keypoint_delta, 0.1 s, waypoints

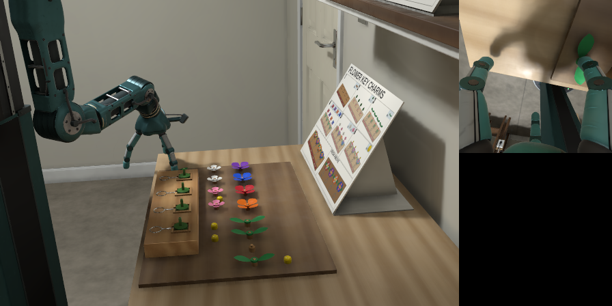R -244 563 1434, -3 100 3, -25 2 -97, 148, tips 0 -84 153, 74 43 152, -73 42 152. Base. Camera 592, -2 36 93, 100 5 0

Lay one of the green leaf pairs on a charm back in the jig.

R524501505498500503497502503t500500500i499500500m500500500 B500500500
